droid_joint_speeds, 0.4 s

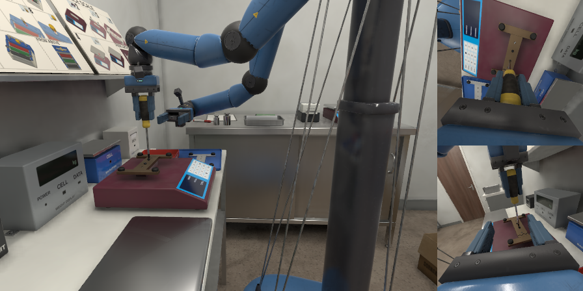R joints 38 8 67 83 -103 74, 473 -252 211, 40 91 -6, 91 -40 0, 70. L joints -36 40 61 0 -101 -63, 548 -130 246, 0 0 -100, 99 -17 0, 31. Torso joints 831. Base. Camera 463 740 363, -16 -96 -25, -99 17 -1

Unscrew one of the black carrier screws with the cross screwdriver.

[0.00, 0.01, -0.02, 0.00, 0.00, -0.01, 0.25, 0.00, 0.01, -0.08, 0.00, 0.06, 0.45, 1.00, 0.000, 0.000, 0.000, 0.000]
